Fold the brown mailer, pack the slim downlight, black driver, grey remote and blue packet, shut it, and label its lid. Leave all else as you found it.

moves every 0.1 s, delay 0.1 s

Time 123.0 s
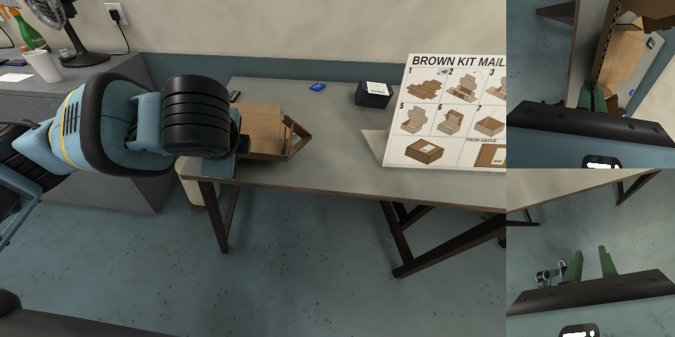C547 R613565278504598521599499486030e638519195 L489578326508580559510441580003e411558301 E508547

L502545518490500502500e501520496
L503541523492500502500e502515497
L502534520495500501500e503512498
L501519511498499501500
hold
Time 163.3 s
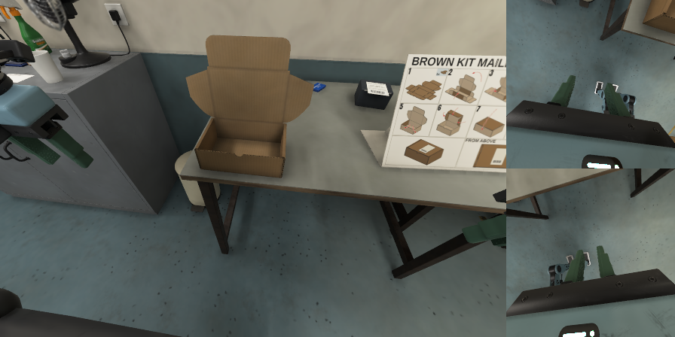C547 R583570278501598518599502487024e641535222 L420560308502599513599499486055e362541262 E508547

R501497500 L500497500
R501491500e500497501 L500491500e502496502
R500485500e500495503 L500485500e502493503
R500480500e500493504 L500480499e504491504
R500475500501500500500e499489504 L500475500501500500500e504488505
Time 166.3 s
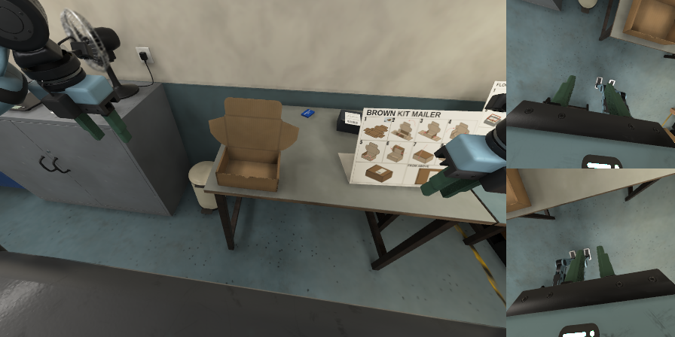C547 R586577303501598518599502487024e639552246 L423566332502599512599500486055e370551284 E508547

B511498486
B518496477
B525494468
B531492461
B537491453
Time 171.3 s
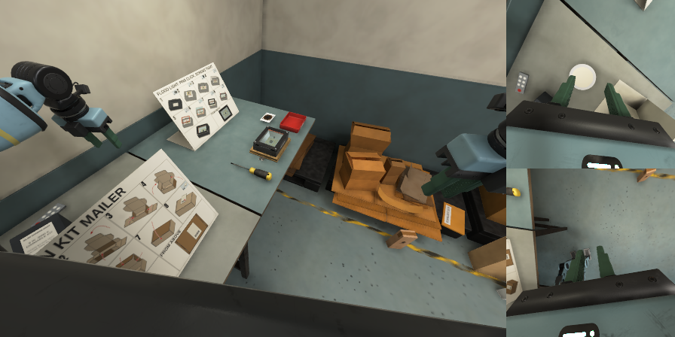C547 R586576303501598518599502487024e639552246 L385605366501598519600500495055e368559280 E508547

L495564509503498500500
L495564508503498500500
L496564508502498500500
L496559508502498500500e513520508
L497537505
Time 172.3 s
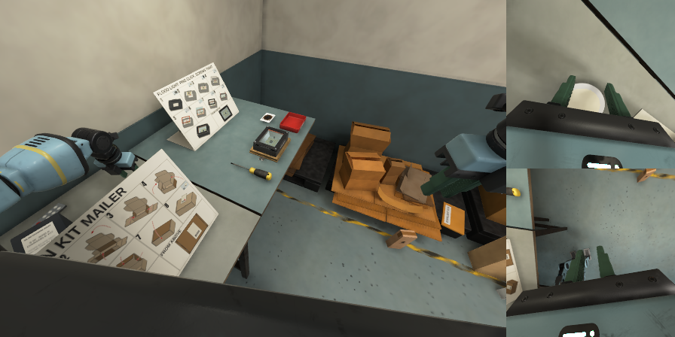C547 R586577303501598518599502487024e639552246 L383642371500597524600500500055e374572283 E508547

Le498491502
Le498489503
Le499489503
Le500489503
Le500489503
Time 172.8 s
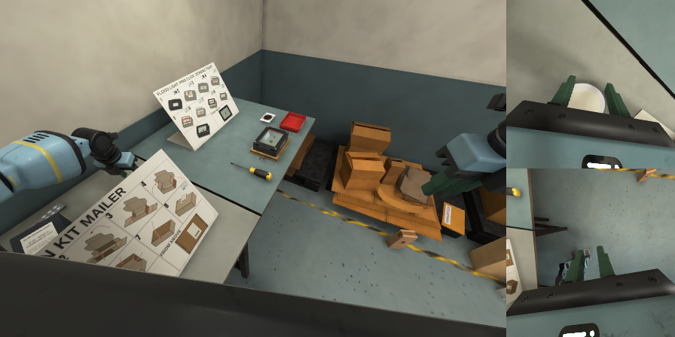C547 R586576303501598518599502487024e639552246 L383642371500597524600500499055e373566285 E508547

L500500500e500489503
Le500492502
hold
hold
L496520500499495501500
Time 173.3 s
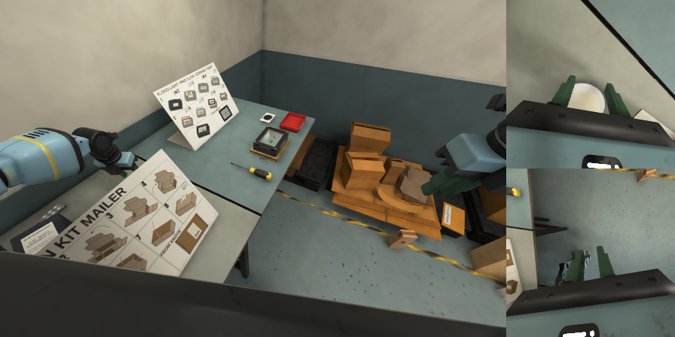C547 R586576303501598518599502487024e639552246 L383641371500597524600500500055e373563286 E508547

L492537500497491501500
L494536500497493500500
L498522500
L500510494
L501503488
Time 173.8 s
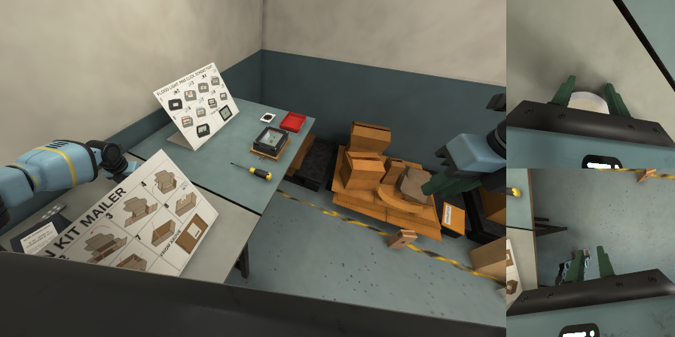C547 R586576303501598518599502487024e639552246 L381655370498598521600500509055e378570289 E508547

L501500480499500500500
L502501473497500500500
L503501469496500500500
L503500469497501500500
L503500470497501499500e486490484
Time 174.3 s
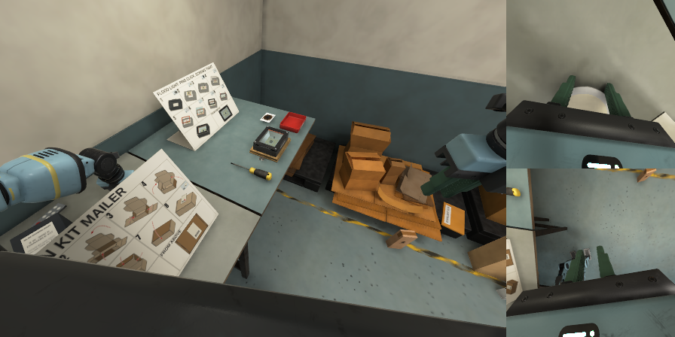C547 R586577303501598518599502487024e639552246 L382655357498599517600501508055e370567280 E508547

L503501470496501499500
L504501470496501500500
L504501470496503500495
L505500471495507500500
L507500471495510501494
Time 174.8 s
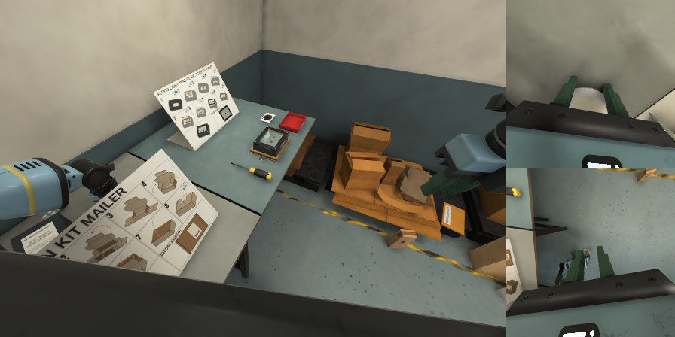C547 R586577303501598518599502487024e639552246 L384656341499599510600501502050e364563272 E508547

L508501470495516503500
L509501469495522504493
L510501468495528504500
L510500469496530504500
L506500480498520502500
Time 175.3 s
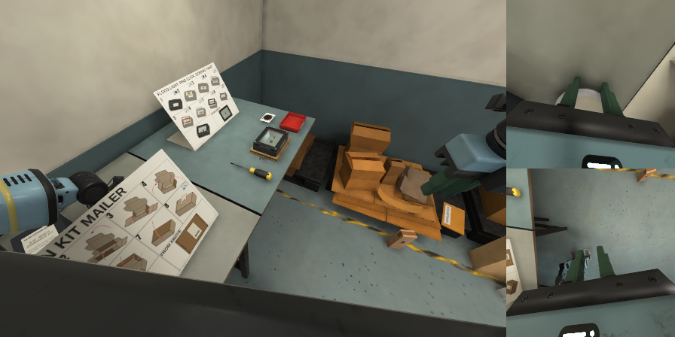C547 R586577303501598518599502487024e639552246 L389656325494600504592507460038e360561265 E508547

hold
hold
hold
hold
B499501500
B497501500
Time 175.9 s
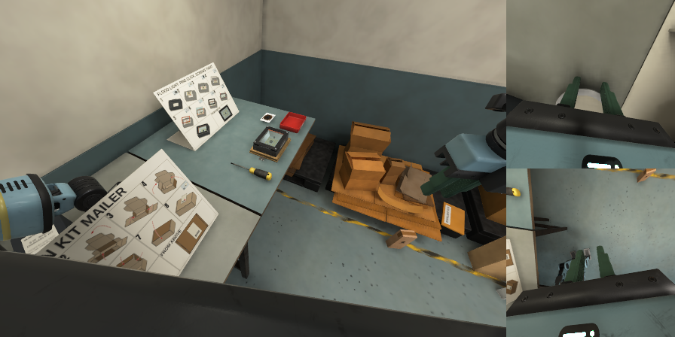C547 R586577303501598518599502487024e639552246 L389656323494600503589507455038e360560264 E508547

B495502500
B494502500
B493503500
B492503500
B491503500
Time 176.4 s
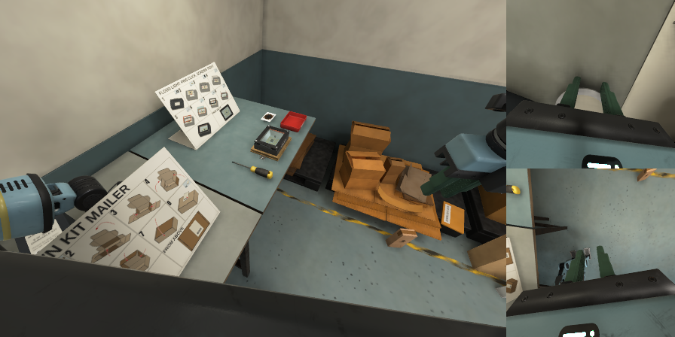C547 R586577303501598518599502487024e639552245 L389656323494600504589507455038e360560264 E508547

B490503500
B490504500
B491504500
B491504500
B491503500
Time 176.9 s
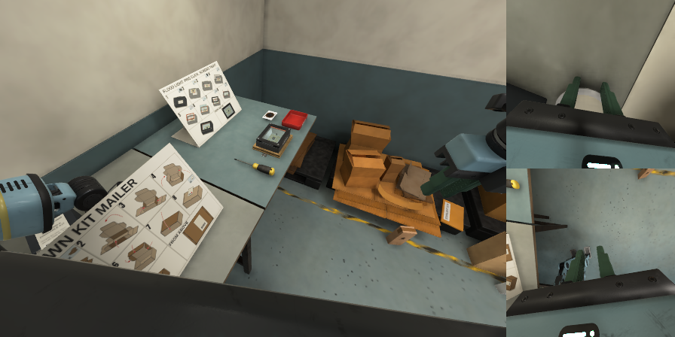C547 R586577303501598518599502487024e639552246 L389656323494600504589507455038e360560264 E508547

B492503500
B493502500
B494502500
B496502500
B497501500
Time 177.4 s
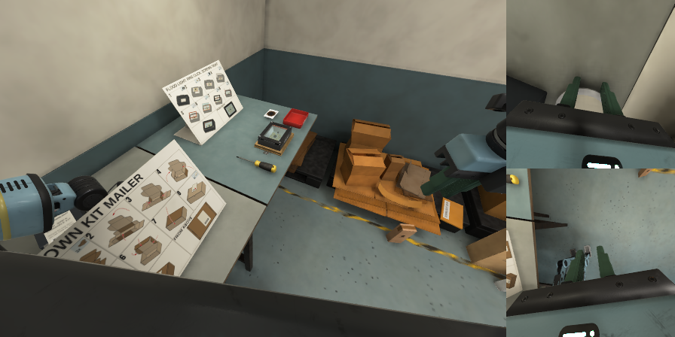C547 R586577303501598518599502487024e639552246 L389656323494600504589507455038e360560265 E508547

hold
B499500500
B498501500
B497502500
B495502500
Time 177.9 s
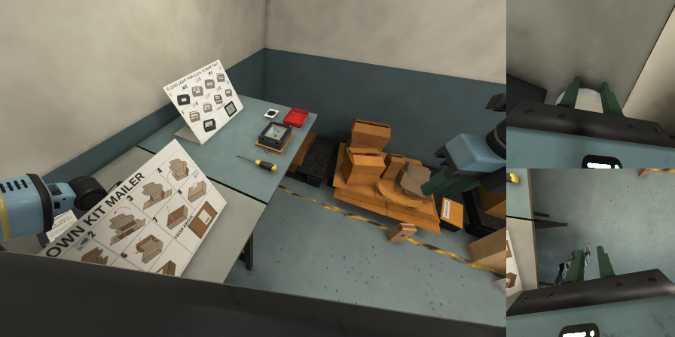C547 R586577303501598518599502487024e639552246 L389656323494600504589507455038e360560264 E508547

B494502500
B493503500
B492503500
B491503500
B490504500
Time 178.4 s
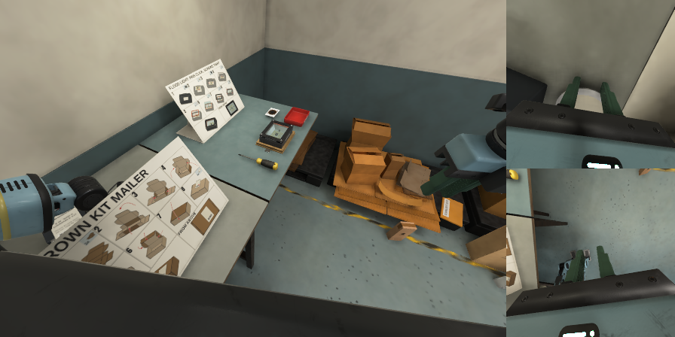C547 R586577303501598518599502487024e639552245 L389656323494600504589507455038e360560264 E508547

B490504500
B491504500
B491503500
B491503500
B492503500
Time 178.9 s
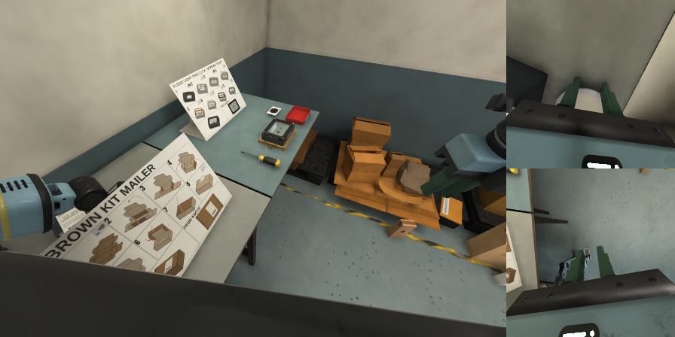C547 R586577303501598518599502487024e639552245 L389656323494600504589507455038e360560264 E508547

B493503500
B495502500
B496501500
B497501500
hold
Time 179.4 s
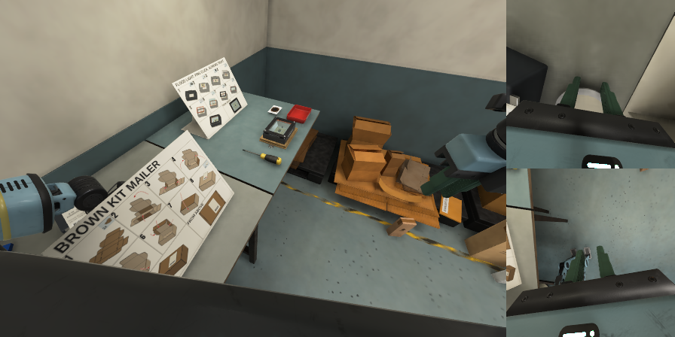C547 R586577303501598518599502487024e639552246 L389656323494600504589507455038e360560264 E508547

hold
B498501500
B496502500
L500500499 B495502499
B494502500
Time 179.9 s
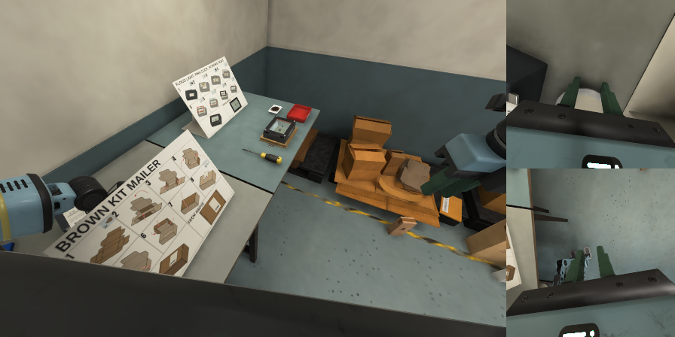C547 R586577303501598518599502487024e639552245 L389656323494600503589507455038e360560264 E508547

B492503500
B491503500
B491503500
B491504500
B491504500
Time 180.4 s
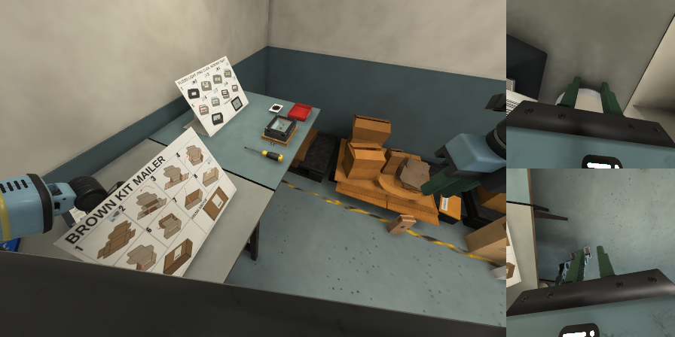C547 R586577303501598518599502487024e639552246 L389656323494600504589507455038e360560264 E508547

B491504500
B491503500
B491503500
B492503500
B493503500
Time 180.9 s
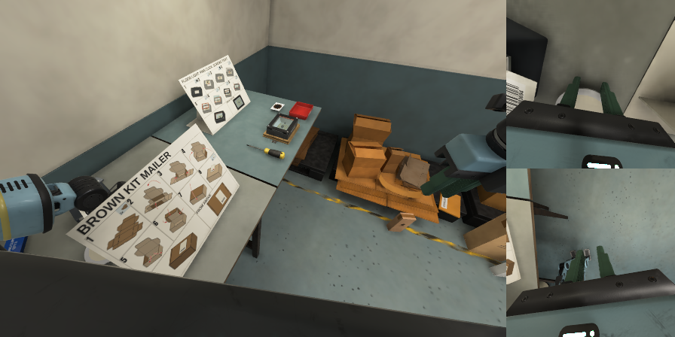C547 R586577303501598518599502487024e639552246 L389656323494600504589507455038e360560264 E508547

B495502500
B496501500
hold
hold
B499501500
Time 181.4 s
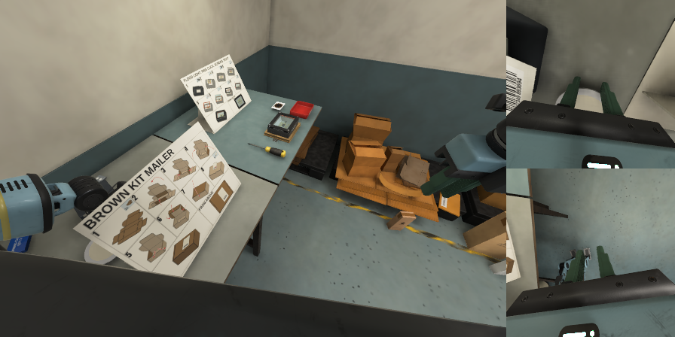C547 R586577303501598518599502487024e639552246 L389656323494600504589507455038e360560265 E508547

B498501500
B496502500
B494502500
B493502500
B492503500
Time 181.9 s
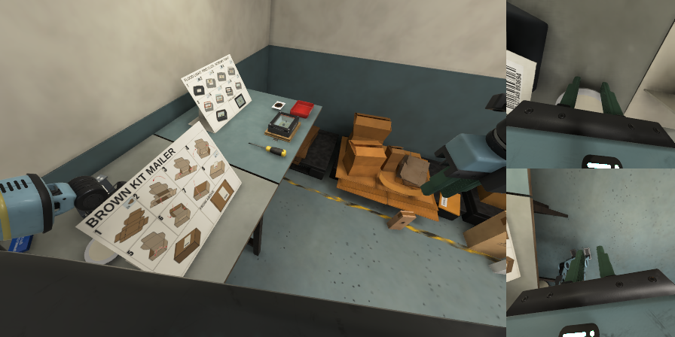C547 R586577303501598518599502487024e639552245 L389656323494600504589507455038e360560264 E508547

B492504500
B491504500
B490503500
B490503500
B491503500
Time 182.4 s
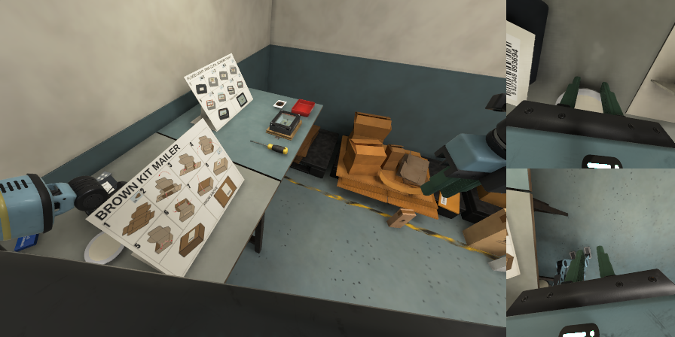C547 R586577303501598518599502487024e639552245 L389656323494600504589507455038e360560264 E508547

B491504499
B492504499
B493503500
B493502501
B494502500
